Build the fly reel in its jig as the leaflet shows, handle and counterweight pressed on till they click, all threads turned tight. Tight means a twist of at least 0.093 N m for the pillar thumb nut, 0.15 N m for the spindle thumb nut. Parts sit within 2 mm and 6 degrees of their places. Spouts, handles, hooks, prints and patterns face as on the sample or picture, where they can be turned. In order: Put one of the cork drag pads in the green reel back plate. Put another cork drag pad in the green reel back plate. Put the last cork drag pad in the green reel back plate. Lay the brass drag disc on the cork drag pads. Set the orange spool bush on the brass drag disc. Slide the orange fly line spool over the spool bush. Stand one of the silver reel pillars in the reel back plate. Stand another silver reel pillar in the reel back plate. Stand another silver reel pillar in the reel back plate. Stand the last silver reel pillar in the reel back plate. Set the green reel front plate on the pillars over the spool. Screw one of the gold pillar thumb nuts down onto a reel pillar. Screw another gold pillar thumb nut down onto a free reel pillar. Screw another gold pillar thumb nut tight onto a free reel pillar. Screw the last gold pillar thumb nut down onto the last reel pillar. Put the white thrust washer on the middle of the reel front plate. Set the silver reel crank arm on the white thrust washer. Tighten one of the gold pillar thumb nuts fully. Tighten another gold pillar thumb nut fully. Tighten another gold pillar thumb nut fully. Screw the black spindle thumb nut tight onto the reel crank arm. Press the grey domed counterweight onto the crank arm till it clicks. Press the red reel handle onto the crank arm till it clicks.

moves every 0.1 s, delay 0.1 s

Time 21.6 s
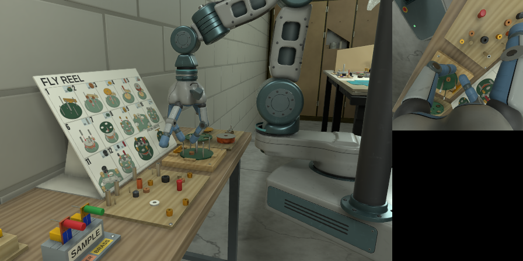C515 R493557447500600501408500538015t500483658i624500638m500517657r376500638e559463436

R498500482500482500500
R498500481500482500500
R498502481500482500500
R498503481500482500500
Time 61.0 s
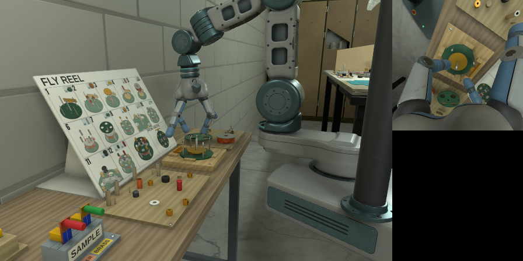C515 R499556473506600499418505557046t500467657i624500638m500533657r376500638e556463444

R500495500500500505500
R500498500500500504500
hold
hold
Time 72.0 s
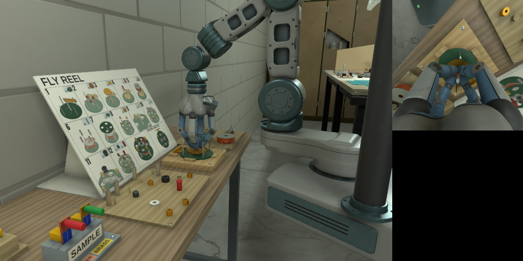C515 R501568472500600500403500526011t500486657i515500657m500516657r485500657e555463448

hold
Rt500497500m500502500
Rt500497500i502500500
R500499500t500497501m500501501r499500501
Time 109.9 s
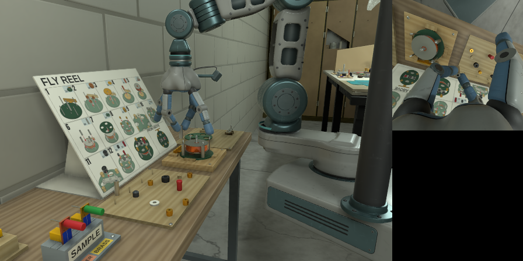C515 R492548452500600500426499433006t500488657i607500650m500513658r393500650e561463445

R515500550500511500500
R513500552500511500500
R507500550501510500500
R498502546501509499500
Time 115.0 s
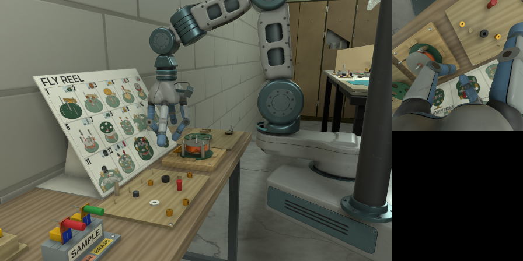C515 R478557452501600500401501512016t500482658i624500638m500518658r376500638e543464440

R483500470500519500500
R483500471500518500500
R484500470500518500500
R484500470500518500500
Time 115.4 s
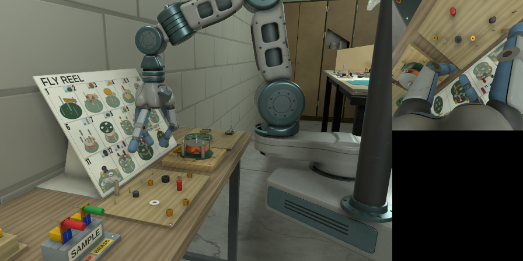C515 R471557440500600500408500539016t500482658i624500638m500518658r376500638e537465433

R484500470500518501500
R484500470500518501500
R484499470499518501500
R483500470499518500500
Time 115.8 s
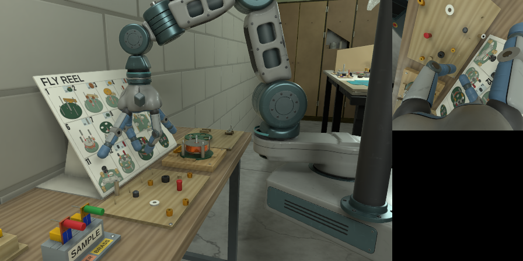C515 R464557427500600500422500562016t500482658i624500638m500518658r376500638e530466427

R483500470500518500500
R484501470500518500500
R484503471500518501500
R486506476500515501500
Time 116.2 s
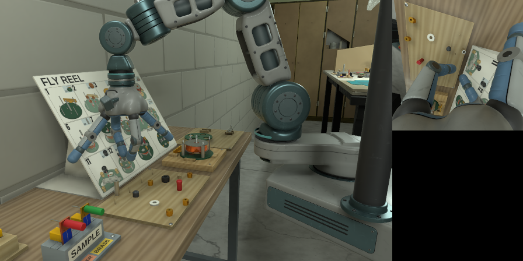C515 R457558414501600500441500581016t500482658i624500638m500518658r376500638e523469419

R491509484500510500500
R496508492500505500500
R499504498
hold
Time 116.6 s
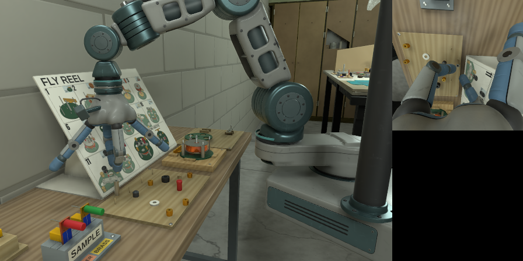C515 R453561408501600500453500588016t500482658i624500638m500518658r376500638e520470417

R500500500
R500500500
R500503500t500497500m500503500
R500510500
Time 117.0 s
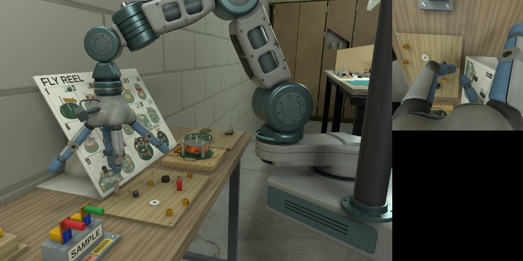C515 R453561408500600500452500588016t500482658i624500638m500518658r376500638e520470417

R500517500
R500521500
R500520500
R500514501
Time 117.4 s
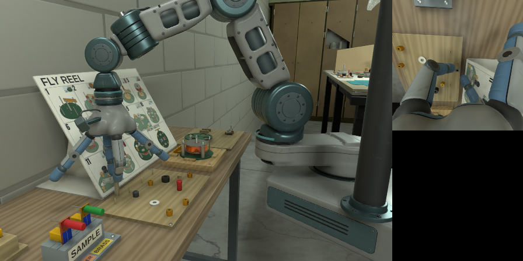C515 R453568408501600500452500588022t500480658i624500638m500521658r376500638e517472416

R501508501
hold
hold
hold
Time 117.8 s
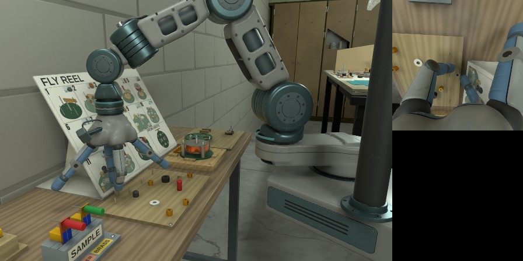C515 R453571408500600500452500588022t500479658i624500638m500521658r376500638e516472416

R500500500t500505500m500494500
hold
Rt500505500m500494500
Rt500505500m500494500
Rt500505500m500494500
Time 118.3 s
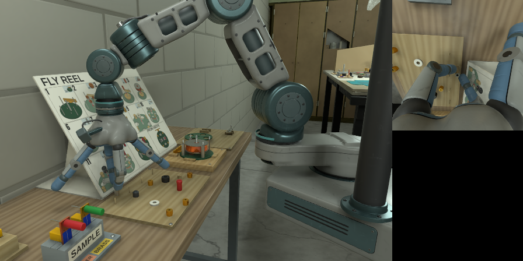C515 R453571408500600500452500588011t500485658i624500638m500515658r376500638e516472416

Rt500505500m500494500
Rt500502498m500496497
Rt500504497i497500503m500492495r503500503
R500497500i494500505r506500505
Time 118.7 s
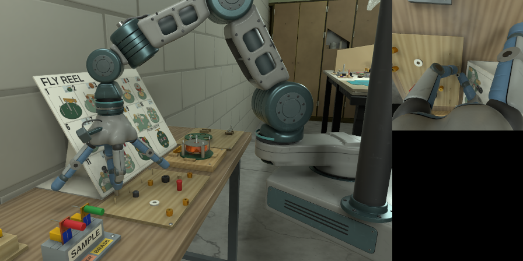C515 R453571408500600500452500588007t500487658i624500638m500513659r376500638e516472416

R500491500t500506498i493500506m500491496r507500506
R504481504i494500505r506500505
R509470511i493500505r507500505
R518466522
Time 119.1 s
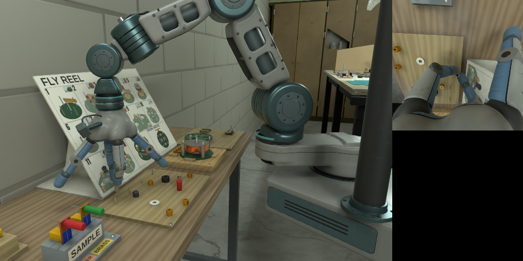C515 R454566409500600500452500588006t500488658i617500644m500512658r383500644e521470418

R526469532i495500504r505500503
R532477538i494500504r505500504
R534484542500499500500r505500503
R535490543i499500500
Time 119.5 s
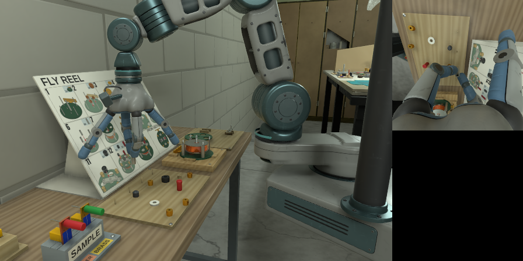C515 R465554423499600500452500588006t500488658i610500649m500512658r389500649e536465425

R535494544i499500500r500500499
R536497544i498500501r501500500
R536499544
R536500544500499499500
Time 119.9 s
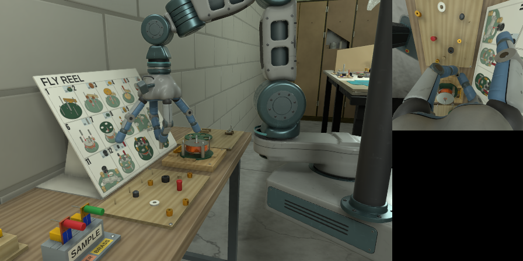C515 R481552441499600500451500587006t500488658i608500650m500512658r392500650e551463432

R536500544
R535500543
R535500543
R535500542
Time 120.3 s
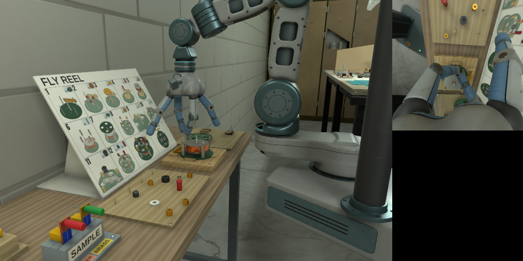C515 R496552459499600500451500587006t500488658i606500651m500512658r393500650e562464436

R533500541
R528500534500499499500
R519500524
R511500513
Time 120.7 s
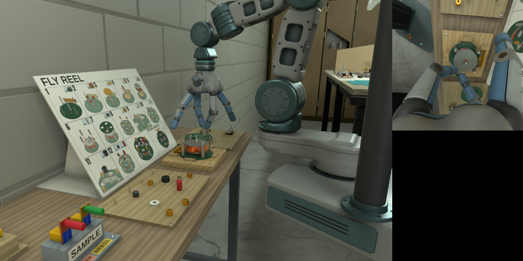C515 R509552475500600499450500586006t500488658i606500651m500512658r393500650e567464439

hold
hold
hold
R500500500
